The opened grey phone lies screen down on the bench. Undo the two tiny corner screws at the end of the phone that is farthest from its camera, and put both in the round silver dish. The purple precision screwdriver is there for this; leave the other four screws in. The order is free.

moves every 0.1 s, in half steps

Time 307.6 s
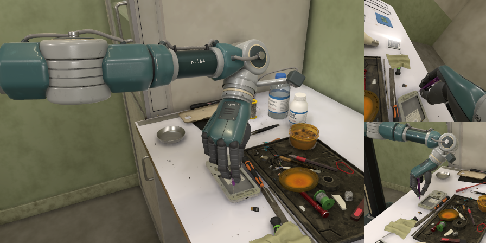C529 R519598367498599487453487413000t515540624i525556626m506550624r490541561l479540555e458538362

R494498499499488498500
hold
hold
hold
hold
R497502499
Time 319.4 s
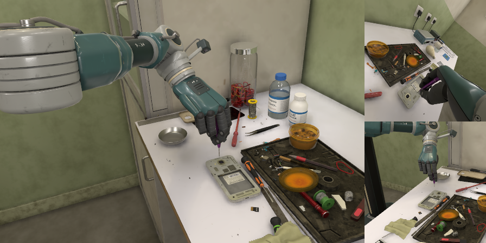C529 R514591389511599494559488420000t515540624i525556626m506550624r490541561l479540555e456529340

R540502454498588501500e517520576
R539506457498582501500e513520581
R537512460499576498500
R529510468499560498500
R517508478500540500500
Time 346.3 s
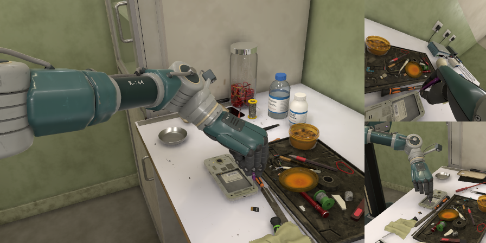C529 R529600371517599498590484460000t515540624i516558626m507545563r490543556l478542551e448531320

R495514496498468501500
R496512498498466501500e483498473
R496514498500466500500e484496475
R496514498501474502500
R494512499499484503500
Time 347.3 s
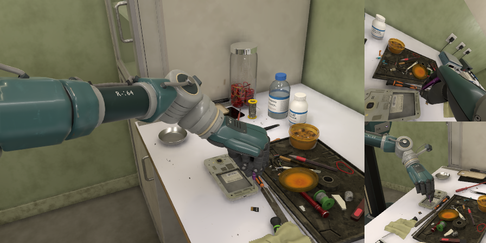C529 R529600371517599503598484490000t516540624i516558626m507545563r490543556l478542551e444530313

R495512496498474501500t502523490
R496514498498468501500m500500499
R496512498499464503500i502477489
R496512498499466503500
R497512495498470501500
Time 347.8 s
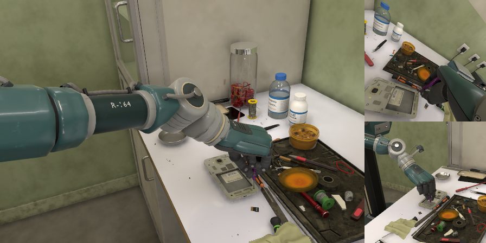C529 R529600371515599507597484516000t513540624i516557626m507545562r490543556l478542551e441530309

R497512495498478501500t506523490
R497512495498486501500
hold
hold
hold
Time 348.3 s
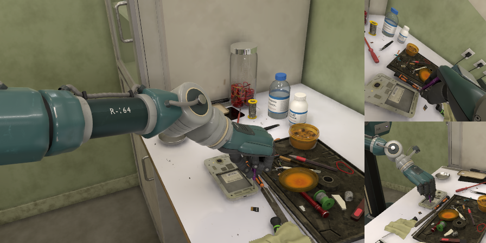C529 R529600371515599508596484525000t515540624i516557626m507545562r490543556l478542551e440530308

hold
hold
hold
hold
R496506498t504520491i504480491
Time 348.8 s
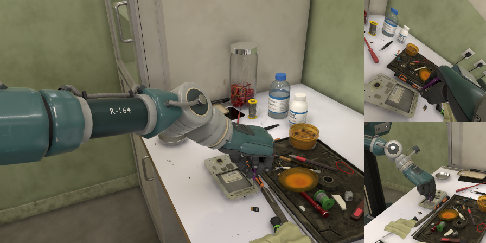C529 R529600370515599508596484525000t515540624i516557626m507545562r490543556l478542551e440530308

R496500498t503516494i503484494
R497494502t503513495i500487495
R496490505500504500500t503510496i497488495
R496488505500520500500t503509497i499490497e504490507
R495490503500542500500t503509497i500492497
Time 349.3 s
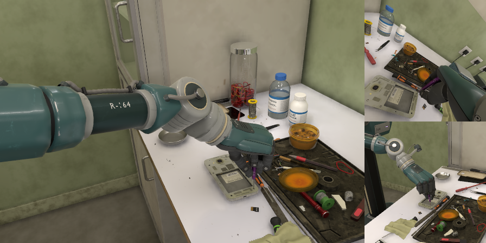C529 R529599370514599507598485516000t516539624i516558626m507545562r490543556l478542551e440529308

R494494506500570500500t502508498i500493498
R497498507502592499500i501493498m500500501
R498496508502604499500t501507498i501494498e553504585
R500498507500604500500m500499502r499499501
R499498506498586501500l501499501
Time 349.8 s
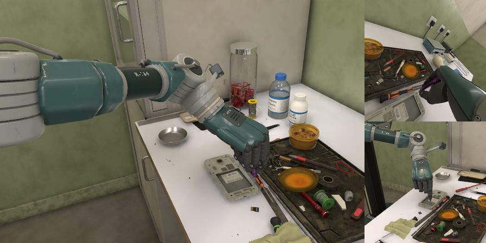C529 R529598371515599495580485442000t516539624i516559626m507544564r490542557l478542551e450530323

R496500505498562501500e532508574
R496498500499528498500t501506498m499500501r500500501
R496498500499500498500l500500501
Ri501494498m500500501
R498498501498494501500
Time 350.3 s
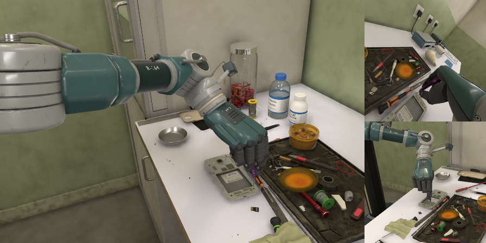C529 R529598371515599492569484430000t516539624i516559626m506544565r490542558l478541553e453530330

hold
hold
R497498499
hold
hold
R498498501502524499500
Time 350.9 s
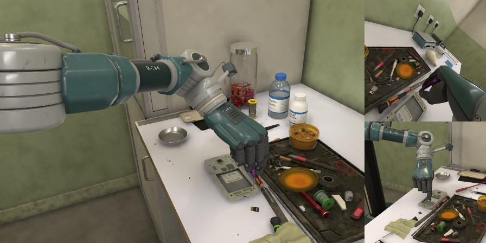C529 R529598371514599491570484431000t516539624i516559626m507544565r490542558l478541553e453530330

R498498501502548499500
R499498506500566500500t500506498m500500501r500500501e523514582
R500496504500572500500
R498496504500562500500
R497498502500544500500
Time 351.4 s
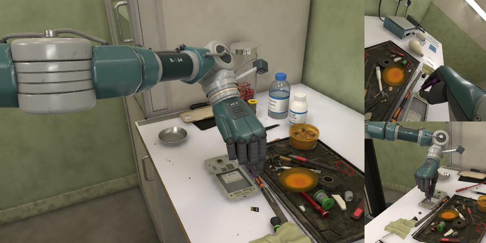C529 R529598371509599486527484405000t516539624i516559626m507544566r490542559l478541553e457534347

R497498499500516500500
R497500499500494500500
hold
hold
hold
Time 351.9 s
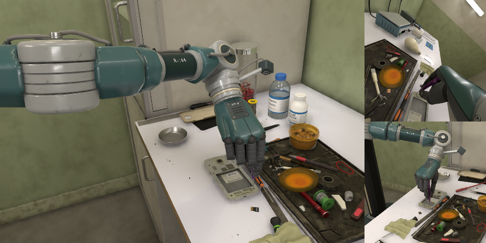C529 R529598371508599486524484404000t516539624i516559626m507544566r490542559l478541553e458534349

hold
hold
R498502501
R499504503
R499506503
R498504501t499507498
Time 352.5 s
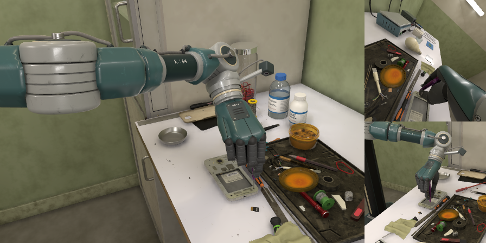C529 R529599371508599486524484404000t516539624i516559626m507544566r490542559l478541553e458535349

R496504500
hold
hold
R498502501
hold
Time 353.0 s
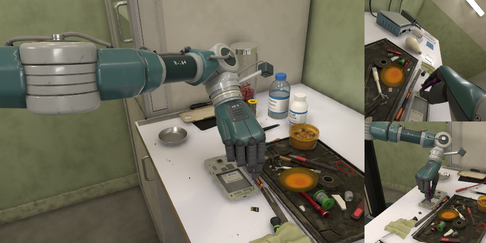C529 R529600371508599486524484404000t515539624i516559626m507544566r490542559l478541553e458535349

hold
hold
R497502499t501511496i502489497
R497504499t502517493i503482494r500500499
R497508499t502520492i503480492m500500498r500500498l501500499
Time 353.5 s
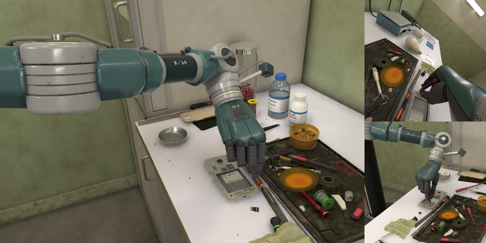C529 R529600371508599486524484404000t515540624i516558626m507544566r490542559l478541553e458536349

R497510499i503480492r500501498l500501499
R496512500t502520492m500501498r500501498l500501498
Rm500501498
R497512499
hold
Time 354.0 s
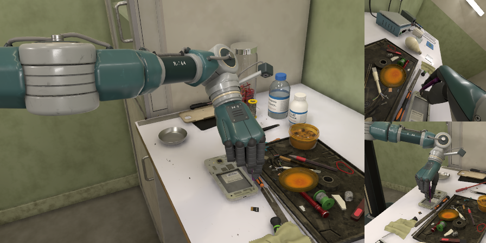C529 R529600371509599486524484404000t515540624i516558626m507545563r490543556l478542551e458536349

hold
R496514500
R496516500
R496518500
R496520500
hold
Rt502519492i504479491
R497520499
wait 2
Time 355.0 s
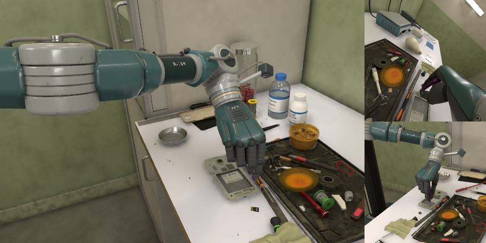C529 R529600371509599486524484404000t515540624i516557626m507545563r490543556l478542551e458536350

R496520500
hold
hold
hold
R496520500501494502500
R494520501501490502500
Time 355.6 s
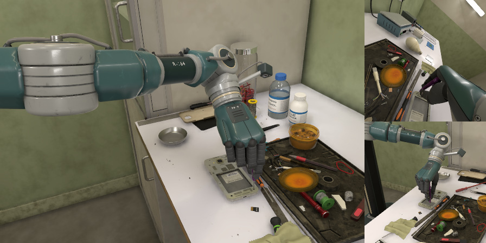C529 R529600371509599486526484405000t515540624i516558626m507545563r490543556l478542551e458536349

R493520500499482503500e496496479
R494520499499474503500e497496473
R494520499499470503500e495492465
R494520499501470502500e494498464
R494520499501476502500
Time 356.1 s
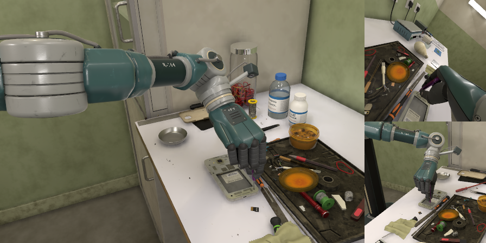C529 R529600371512599488545484412000t515540624i516558626m507545563r490543556l478542551e456533342

R494520499501484502500
hold
hold
hold
hold
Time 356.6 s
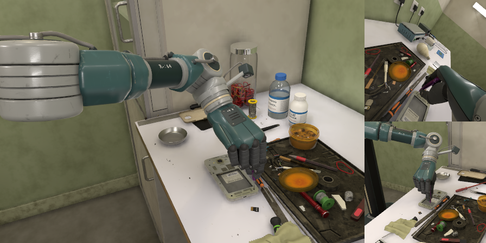C529 R529600371513599489549484414000t516540624i516558626m507545563r490543556l478542551e456533340

hold
hold
hold
hold
hold
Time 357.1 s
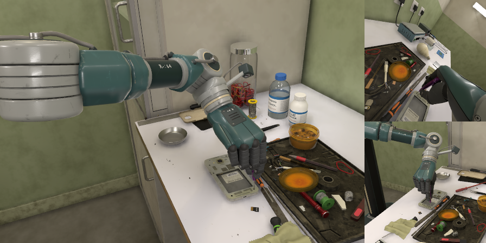C529 R529600371513599489549484414000t516540624i516558626m507545563r490543556l478542551e456533339

hold
hold
hold
hold
hold
hold
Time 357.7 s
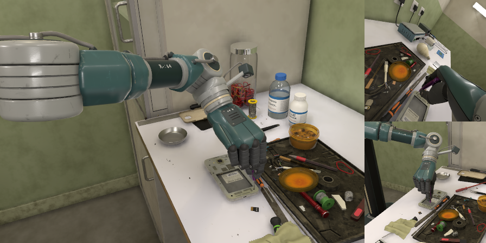C529 R529600371513599489549484414000t516540624i516558626m507545563r490543556l478542551e456533339

R496520498499492503500
R496520498499482503500
R494520499499476503500
R494520499499472503500
R494520499499472503500
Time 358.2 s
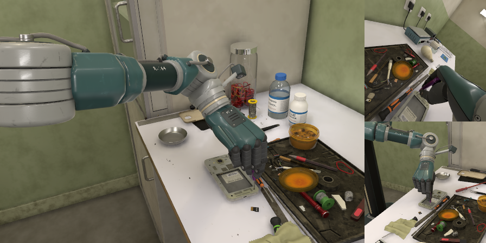C529 R529600371514599490561484422000t516540624i516557626m507545563r490543556l478542551e454532335

R494520499499474503500
R494520499499482503500
R496520498499488503500
hold
hold
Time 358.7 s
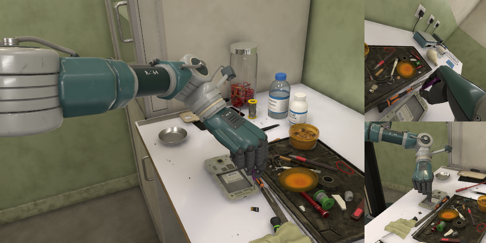C529 R529600371515599492571484432000t517540624i516557626m507545563r490543556l478542551e453532330

hold
hold
R496516500500504500500t500516494i503483493
R496512500500508500500t500513495i503485494
R497510502499512503500t499511496i502487495
R497506502499512503500t499510496i502488496
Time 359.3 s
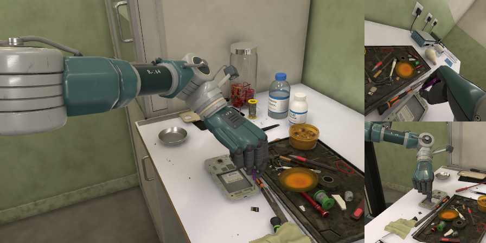C529 R529600371514599491567484428000t516539624i516558626m507545563r490543556l478542551e453532331

R497506502501508502500t499509497i501489497
R496506500500504500500t500509497i502490497
Rt501508498
Ri502490497
Ri501491497
Rt500508497
Rm500500501l501500501
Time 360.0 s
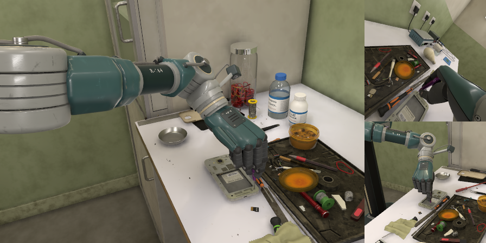C529 R529600371515599491565484426000t516539624i516558626m507545563r490543556l478542551e454532333

R496508500
R496510500
Rt500507498
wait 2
Rt500504499i501496499
Rt500501500i500501500
Rt500499500
Rt500498500i500501500
Rt500498500i500502500
Rt500497500i499503500
Rt500492500i499506499m500498503r500498503l500499502
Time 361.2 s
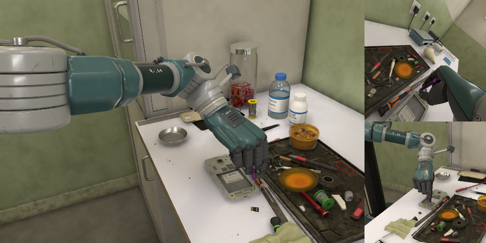C529 R529600371515599491565484426002t516536625i516561626m507545564r490543556l479542552e454532333

Rt499493500m500499504r500499503l501498505
Rt499495500i500503500m500497505r500497504l500499504
Rm499500506r500499505l500500503
Ri500499500r500499505l500500503
Rm500501504r500501503l500500502
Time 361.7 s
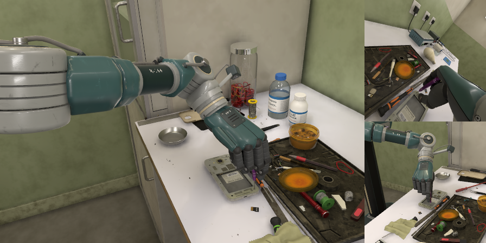C529 R529600371515599491565484426011t515529624i515566626m506543571r490540564l478540557e454532333

Rm500500502r500500502
Rt500499500m500500502l500499501
Rr500500501
hold
Rt500496501i500506501m500500504
Rt499484502i501517502m499505522
Rt500470501i504529501m498527543l501500500
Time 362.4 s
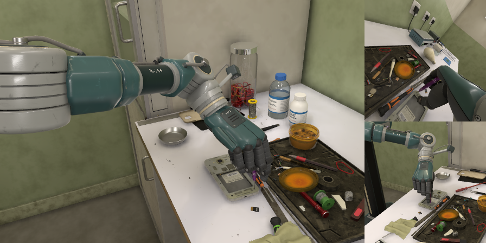C529 R529600371515599491565484426029t515518626i516578627m506545590r490540566l478539559e454532333

Rt500467498i507531498m498556543
Rt500476496i506520497m500550525
Rt500488497i505510497m502533506
Rm502515500
hold
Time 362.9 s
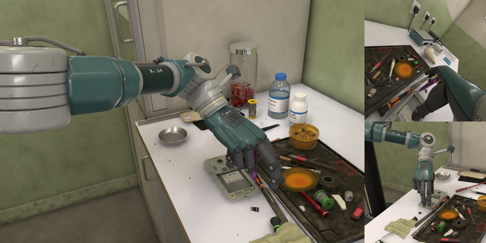C529 R529600371515599491565484426096t515488623i524605624m506605626r490540566l479539559e454532333

R497510499t500502501i500494501m501497500
R498510501503500501500t500508501i500488501m500489499
R498510501504500500500t500512501i500485501m500489500
R499510503t500513501i500487500m500489500
R499510503i500488500m500488500e500496504
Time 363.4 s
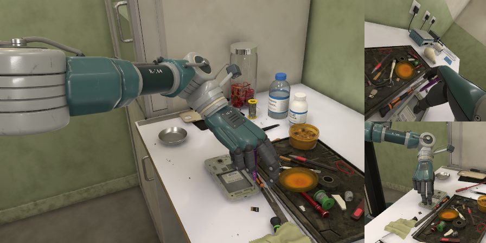C529 R529600371515599493565485425072t515502627i524587625m506591625r490540566l479539559e454532332

R499510503i500488500m500488500e503496508
Rt500503498i500488500m500488500e502504503
Rt500508499i500488500m500488500
Rt500510500i500488500m500488500
Rt500512500i500490500m500488500
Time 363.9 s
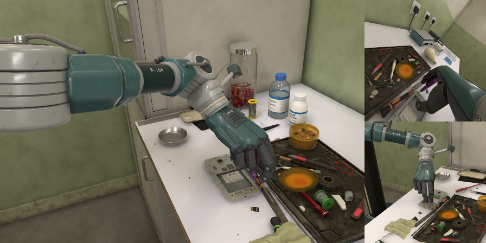C529 R529600372515599493565485425042t515513625i524567626m506571626r490540566l479539559e454532333

Rt500511500i500495500m500493500
Rt500511500i500497500m500494500
Rt500511500
Rt500501500i500498500
Rt501507498i499495499m500495498r500500499l500500499
